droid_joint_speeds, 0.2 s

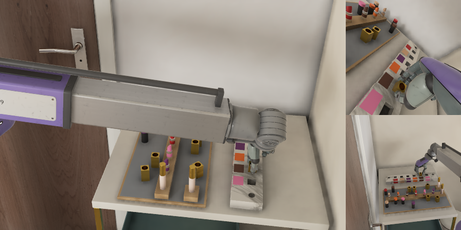R joints -21 81 314 37 -79 -90, 740 387 866, 0 0 -100, -25 97 0, 19, tips 15 31 122, 24 65 123, 6 64 123, -8 28 65, -17 31 57. Torso joints 690. Base. Camera 874 -530 1619, -31 77 -55, 93 37 0

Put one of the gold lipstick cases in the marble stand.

[0.00, 0.01, -0.001, 0.00, 0.00, 0.01, 0.78, 0.000, 0.000, 0.000, 0.000, 0.005, 0.001, 0.000, 0.000, 0.000, 0.001, 0.000, -0.009, 0.000, 0.000, 0.000, 0.000, 0.000, 0.000, 0.00]
